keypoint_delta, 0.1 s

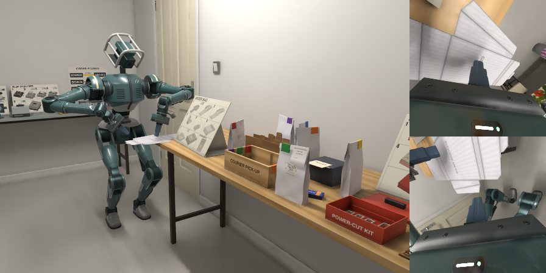R -481 390 1818, 58 70 41, -57 71 -41, 0. L -295 401 1804, -24 94 -22, -62 -33 -71, 0. Base. Camera 435, 0 22 97, 100 0 0

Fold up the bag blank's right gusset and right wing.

L504508502491498508496498503 B500500500
